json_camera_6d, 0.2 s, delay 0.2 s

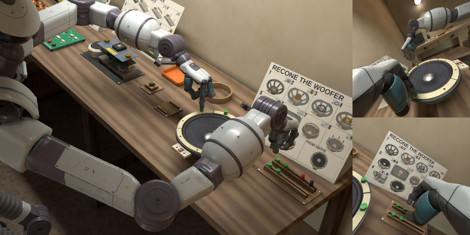R 354 98 1585, 1 77 64, 78 -40 47, 18, tips 21 39 153, 34 77 154, 9 77 154. L 99 -53 1775, 17 92 35, -78 -9 62, 0, tips 29 -54 100, 26 -60 154, 8 -55 93. Base. Camera 1172, 3 -80 -60
{"right": {"position": [0.354, 0.098, 1.585], "rotation": [-0.622, -0.498, 0.604, 0.783, -0.403, 0.474], "gripper": 0.018, "thumb": [0.021, 0.039, 0.153], "index": [0.034, 0.077, 0.154], "middle": [0.009, 0.077, 0.154]}, "left": {"position": [0.099, -0.053, 1.775], "rotation": [-0.601, 0.381, -0.703, -0.781, -0.089, 0.619], "gripper": 0.000, "thumb": [0.029, -0.054, 0.100], "index": [0.026, -0.060, 0.154], "middle": [0.008, -0.055, 0.093]}, "base": [0.000, 0.000, 0.000]}

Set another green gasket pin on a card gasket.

{"right": {"position": [0.358, 0.162, 1.628], "rotation": [-0.622, -0.491, 0.610, 0.783, -0.405, 0.472], "gripper": 0.018, "thumb": [0.021, 0.039, 0.153], "index": [0.034, 0.077, 0.154], "middle": [0.009, 0.078, 0.154]}, "left": {"position": [0.098, -0.041, 1.784], "rotation": [-0.600, 0.381, -0.703, -0.781, -0.091, 0.618], "gripper": 0.000, "thumb": [0.030, -0.055, 0.100], "index": [0.025, -0.060, 0.154], "middle": [0.008, -0.054, 0.093]}, "base": [0.000, 0.000, 0.000]}
